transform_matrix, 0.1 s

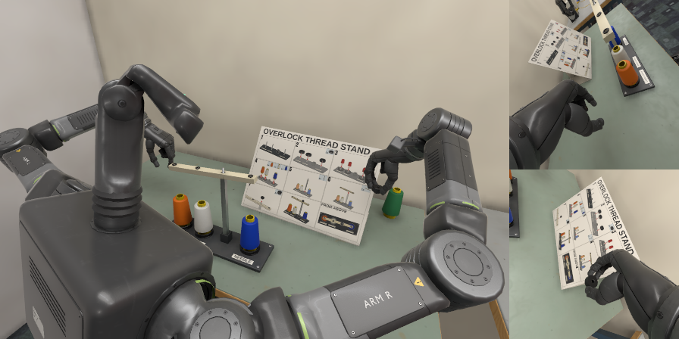R 658 -224 955, 1 0 -100, 46 89 0, 20, tips 15 28 124, 24 63 125, 6 64 125, -10 42 56, -22 42 51. L 404 401 908, 0 0 -100, -50 87 0, 17, tips 15 -25 124, 15 -70 126, 6 -43 74, -9 -40 66, -21 -39 59. Base. Camera -30 -364 1333, 68 56 -47, 64 -77 1
right matrix: -0.888 0.461 0.006 0.658 0.461 0.888 -0.004 -0.224 -0.007 -0.001 -1.000 0.955; gripper: 0.020; thumb: 0.015 0.028 0.124; index: 0.024 0.063 0.125; middle: 0.006 0.064 0.125; ring: -0.010 0.042 0.056; little: -0.022 0.042 0.051
left matrix: -0.867 -0.498 0.002 0.404 -0.498 0.867 -0.002 0.401 0.000 -0.003 -1.000 0.908; gripper: 0.017; thumb: 0.015 -0.025 0.124; index: 0.015 -0.070 0.126; middle: 0.006 -0.043 0.074; ring: -0.009 -0.040 0.066; little: -0.021 -0.039 0.059
base: 0.000 0.000 0.000

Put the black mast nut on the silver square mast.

right matrix: -0.954 0.300 -0.002 0.621 0.300 0.954 0.000 -0.198 0.002 -0.001 -1.000 0.964; gripper: 0.005; thumb: 0.016 0.042 0.120; index: 0.023 0.055 0.123; middle: 0.006 0.058 0.123; ring: -0.010 0.044 0.055; little: -0.021 0.042 0.051
left matrix: -0.867 -0.498 0.002 0.405 -0.498 0.867 -0.002 0.401 0.000 -0.003 -1.000 0.908; gripper: 0.016; thumb: 0.015 -0.024 0.124; index: 0.015 -0.069 0.125; middle: 0.006 -0.044 0.074; ring: -0.010 -0.040 0.065
